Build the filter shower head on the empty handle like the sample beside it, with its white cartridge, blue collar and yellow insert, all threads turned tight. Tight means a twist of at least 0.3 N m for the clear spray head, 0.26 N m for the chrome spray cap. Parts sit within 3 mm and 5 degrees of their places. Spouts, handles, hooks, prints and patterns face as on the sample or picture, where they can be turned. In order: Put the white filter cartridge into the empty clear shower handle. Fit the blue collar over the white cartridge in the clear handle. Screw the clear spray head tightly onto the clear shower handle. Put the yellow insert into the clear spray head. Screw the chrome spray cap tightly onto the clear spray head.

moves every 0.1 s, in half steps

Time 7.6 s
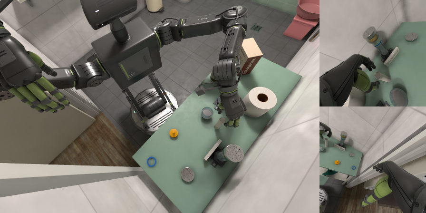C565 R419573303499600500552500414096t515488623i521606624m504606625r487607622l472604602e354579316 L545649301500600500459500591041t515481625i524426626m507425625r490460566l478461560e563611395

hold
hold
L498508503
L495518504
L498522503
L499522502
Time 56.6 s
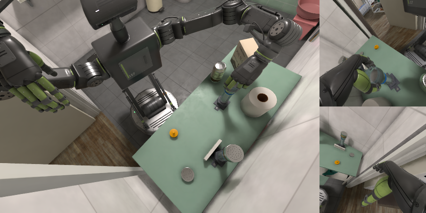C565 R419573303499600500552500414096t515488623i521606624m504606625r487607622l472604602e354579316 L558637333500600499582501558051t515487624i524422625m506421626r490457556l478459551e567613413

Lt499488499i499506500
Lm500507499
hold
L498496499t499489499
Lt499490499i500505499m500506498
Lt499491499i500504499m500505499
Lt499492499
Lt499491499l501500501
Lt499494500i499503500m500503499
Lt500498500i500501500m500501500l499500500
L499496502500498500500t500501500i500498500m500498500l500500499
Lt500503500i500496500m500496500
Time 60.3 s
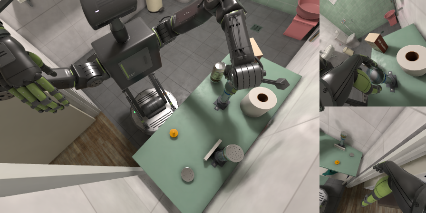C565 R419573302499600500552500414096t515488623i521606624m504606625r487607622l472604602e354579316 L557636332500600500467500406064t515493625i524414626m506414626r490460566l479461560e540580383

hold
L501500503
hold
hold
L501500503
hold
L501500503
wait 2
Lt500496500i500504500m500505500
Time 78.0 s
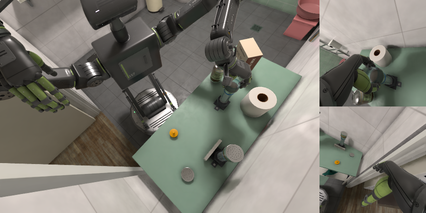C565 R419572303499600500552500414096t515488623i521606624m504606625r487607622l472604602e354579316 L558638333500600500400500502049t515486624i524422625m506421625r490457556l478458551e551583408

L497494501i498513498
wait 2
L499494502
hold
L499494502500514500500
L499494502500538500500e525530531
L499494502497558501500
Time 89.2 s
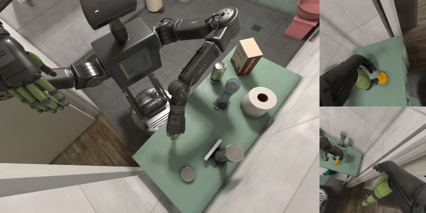C565 R418573302499600500552500414096t515488623i521606624m504606625r487607622l472604602e354579316 L490666294500600500520500598021t515471625i523435626m506435625r490460566l478461559e547597373

L497520501
L499510502
L501504503
hold
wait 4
L502498504
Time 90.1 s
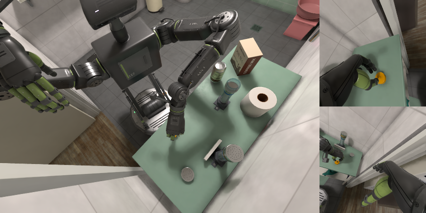C565 R419573302499600500552500414096t515488623i521606624m504606625r487607622l472604602e354579316 L490668294500600500520500598021t515471625i523435626m506435625r490460566l478461559e547598372

L504498505
hold
hold
hold
L501504503
L502512504
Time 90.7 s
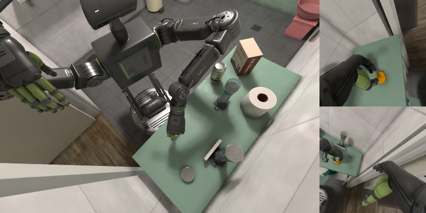C565 R419573302499600500552500414096t515488623i521606624m504606625r487607622l472604602e354579316 L490669294500600500520500598021t515471625i523435626m506435625r490460566l478461559e547599372

L504522505
L504528505
L502524504
L502516501
L502510501
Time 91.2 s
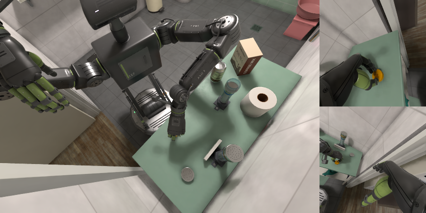C565 R419573302499600500552500414096t515488623i521606624m504606625r487607622l472604602e354579316 L491675295500600500520500598021t515471625i523435626m506435625r490460566l478461559e548602371

L501506503e497498498
L501502503
hold
hold
Lt500494500i500506500m500505500
hold
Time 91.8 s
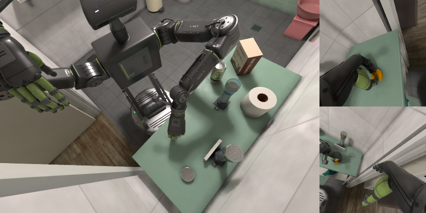C565 R419573302499600500552500414096t515488623i521606624m504606625r487607622l472604602e354579316 L491676295500600500520500598019t515470625i524436626m506436625r490460566l478461559e548602370

Lt500494500i500506500m500505500
Lt500495500i500506500m500505500
Lt500495500i500506500m500505500
Lt500495500i500506500m500505500
Lt500497499i500502499m500501499
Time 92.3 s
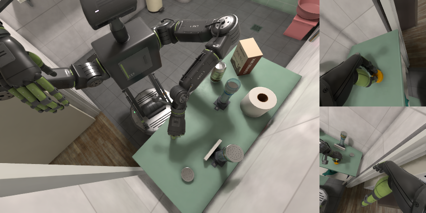C565 R419573302499600500552500414096t515488623i521606624m504606625r487607622l472604602e354579316 L491676295500600500520500598005t515464625i524445626m506443626r490460566l478461559e548602370

Lt501493497i499503498m500502498r500499499l501500499
Lt501488495i499504497m500504497r500500497l501500497
Lt501487496i499506498m499505498
L501494503t501489496r500500497
L501484503i498506498m499506498r500500497l501500498
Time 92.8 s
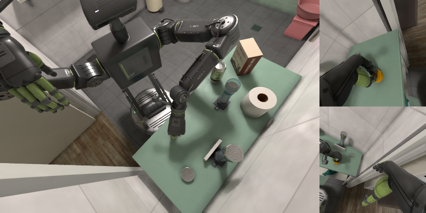C565 R419573302499600500552500414096t515488623i521606624m504606625r487607622l472604602e354579316 L491676295500600500520500598002t515461624i524446626m506442625r490460563l479461557e548602370

L502468504t501491497l501499498
L505450503m500506497r500500497l500500498
L515432510r500500497l500500498
L528414519
L543406526t501490497r500499497l500499498e518468560
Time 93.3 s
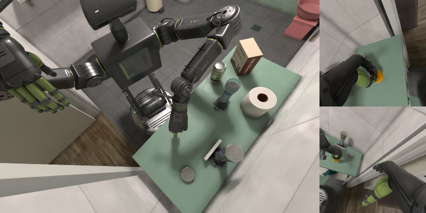C565 R418573302499600500552500414096t515488623i521606624m504606625r487607622l472604602e354579316 L494661297500600500520500598002t515462624i524446625m506443625r490460559l479461554e549596377

L554408534e520474567
L563414540
L569422541r499499499l500499499
L575428543
L579434548
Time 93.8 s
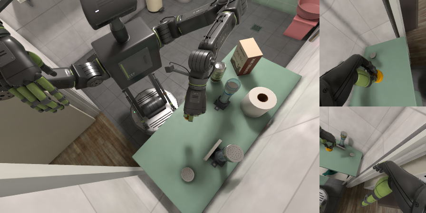C565 R419573303499600500552500414096t515488623i521606624m504606625r487607622l472604602e354579316 L511639306500600500520500598002t515462624i524446625m506443625r490459557l478459552e556594396

L582440550r500498499l500499499e519508568
L584446551
L586450551
L588458552
L590464553e510518553
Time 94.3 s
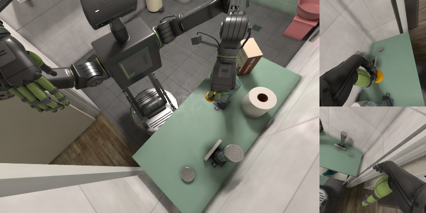C565 R419572303499600500552500414096t515488623i521606624m504606625r487607622l472604602e354579316 L534625320499600500521500598002t515462624i524446625m506443625r490457556l478458551e562599413

L589472555501498498500e507518550
L580478549e507518541
L567488540e505518532
L550492529
L533498519
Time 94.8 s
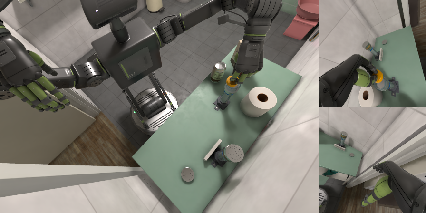C565 R419572303499600500552500414096t515488623i521606624m504606625r487607622l472604602e354579316 L554620332500600500520500598002t515462624i524446625m506443625r490457556l478458551e563603423

L523498513
L516498508
L510498507
hold
hold
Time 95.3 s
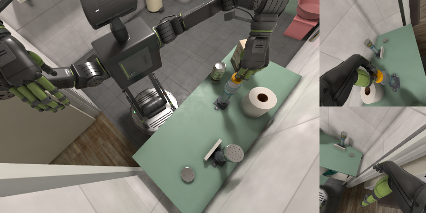C565 R419572303499600500552500414096t515488623i521606624m504606625r487607622l472604602e354579316 L558620334500600500520500598002t515462624i524446625m506443625r490457556l478458551e564605425

Lt500490496
hold
hold
hold
L497498498
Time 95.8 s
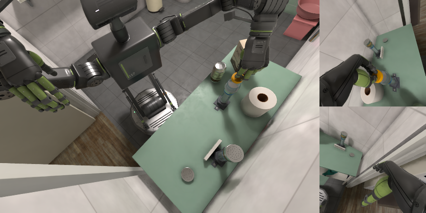C565 R419572303499600500552500414096t515488623i521606624m504606625r487607622l472604602e354579316 L558620334500600500520500598002t515462624i523446625m506443625r490457556l478458551e563605425

hold
hold
hold
L498500503490500501500
L497500505482500502500
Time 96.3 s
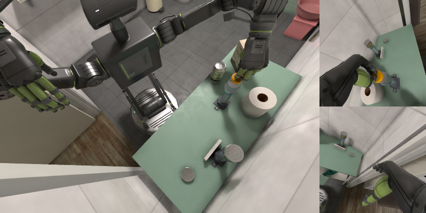C565 R419573303499600500552500414096t515488623i521606624m504606625r487607622l472604602e354579316 L557620334500600497520503598002t515462624i523446625m506443625r490457556l478458551e564606426

L499498504481500504500
L499498504486500503500
hold
hold
hold
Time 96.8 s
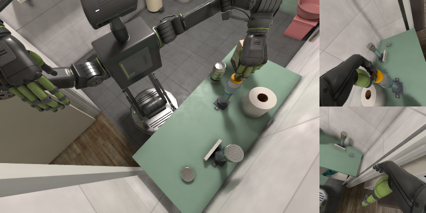C565 R419572303499600500552500414096t515488623i521606624m504606625r487607622l472604602e354579316 L557620334498599487520513597002t515462624i523446625m506443625r490457556l478458551e564609430

hold
L498508499
L498516499t500491497
L500522500
L500524500
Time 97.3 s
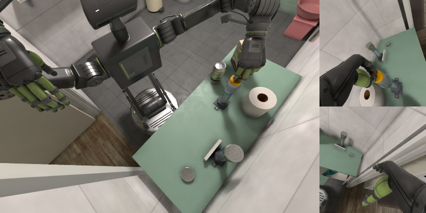C565 R419572303499600500552500414096t515488623i521606624m504606625r487607622l472604602e354579316 L557623334498599487520513597002t514462624i523446625m506443625r490457556l478458551e564611431

L500524500
L498520499
L498520499
L498522499
L500526500
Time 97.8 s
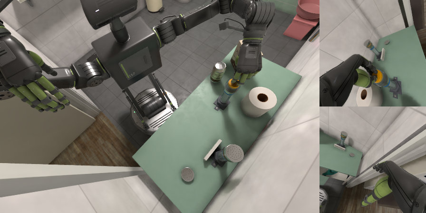C565 R419572303499600500552500414096t515488623i521606624m504606625r487607622l472604602e354579316 L557630334498599487520513597002t514462624i523446625m506443625r490457556l478458551e565614433

L500524500
L500518500
L497510501
hold
L500500500
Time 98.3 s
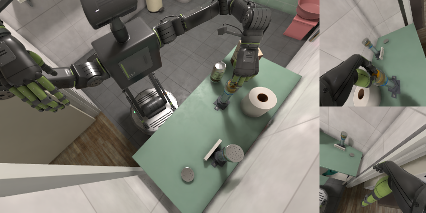C565 R419572303499600500552500414096t515488623i521606624m504606625r487607622l472604602e354579316 L557634334498599487520513597002t514462624i523446625m506443625r490457556l478458551e565615434

hold
hold
Lt500493498i499504499m500505498
Lt500498499i500501499m500502499
Lt500501500i500499500m500499500
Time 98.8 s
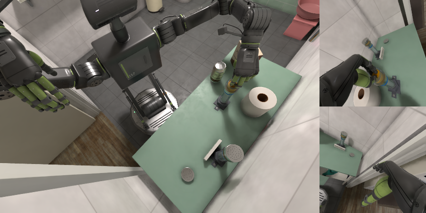C565 R419572303499600500552500414096t515488623i521606624m504606625r487607622l472604602e354579316 L557634334498599487520513597003t514462624i524446625m506443625r490457556l478458551e565615434

L498498499t500503500i500497500m500497500
L498492499t500504500i500497500m500496500
L500484500
L500478500506500499500e498480489
L498476499513500499500i500498500m500501500e497468476
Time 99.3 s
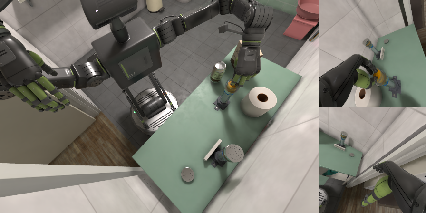C565 R419572303499600500552500414096t515488623i521606624m504606625r487607622l472604602e354579316 L557632334498599489520511597010t514466624i524442625m505439625r490457556l478458551e565614432

L498478496516500498500i500497500m500501500r500501502l500501501
L498484496514500497500r500502506l501502505
L497490498509500497500t501501501m501500500r500501505l500502504
L498494499506500499500m501499500r500501503l501502506
Lr500502503
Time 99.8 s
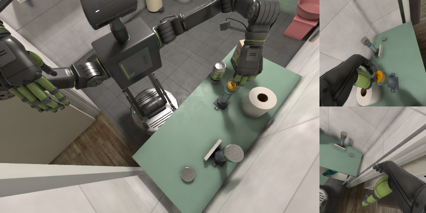C565 R419572303499600500552500414096t515488623i521606624m504606625r487607622l472604602e354579316 L557628334500600500520500598012t515467624i524439625m506440625r490459561l478460555e564608427

Lr500502504l501501504
Lr500501503
Lr500500502
L498498499t500506500i500494500m500494500
L494492494t500518500i500482500m500482500r500499501
